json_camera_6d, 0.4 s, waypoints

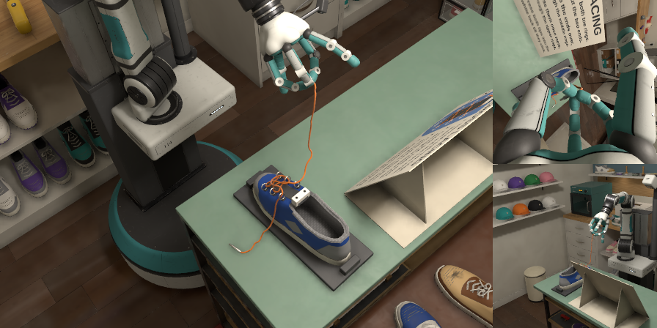R 128 -159 1055, 53 82 23, -58 55 -60, 2, tips 0 -9 133, 93 -30 143, 6 6 133, -6 8 135, -102 -33 139. Base. Camera 1114, -8 -58 -81
{"arm": {"position": [0.128, -0.159, 1.055], "rotation": [0.622, -0.182, -0.761, -0.579, 0.547, -0.604], "gripper": 0.002, "thumb": [0.000, -0.009, 0.133], "index": [0.093, -0.030, 0.143], "middle": [0.006, 0.006, 0.133], "ring": [-0.006, 0.008, 0.135], "little": [-0.102, -0.033, 0.139]}, "base": [0.000, 0.000, 0.000]}

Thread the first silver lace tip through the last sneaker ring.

{"arm": {"position": [0.103, -0.115, 0.981], "rotation": [0.470, -0.054, -0.881, -0.709, 0.572, -0.413], "gripper": 0.000, "thumb": [0.000, -0.004, 0.130], "index": [0.093, -0.030, 0.143], "middle": [0.003, 0.003, 0.131], "ring": [-0.002, 0.003, 0.131], "little": [-0.102, -0.033, 0.138]}, "base": [0.000, 0.000, 0.000]}
